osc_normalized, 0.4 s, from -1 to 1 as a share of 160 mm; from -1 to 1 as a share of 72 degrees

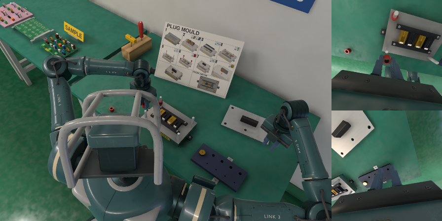R 381 -401 184, -1 -1 -100, -49 -87 1, 21. L 413 134 136, 2 1 -100, -29 -96 -1, 21. Base. Camera -173 -188 944, 58 21 -79, 37 -93 2

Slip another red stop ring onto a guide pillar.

[0.000, 0.000, 0.000, 0.000, 0.000, 0.000, 0.62, 0.000, -0.010, -0.051, 0.000, 0.000, 0.000, 1.00, 0.000, 0.000, 0.000]
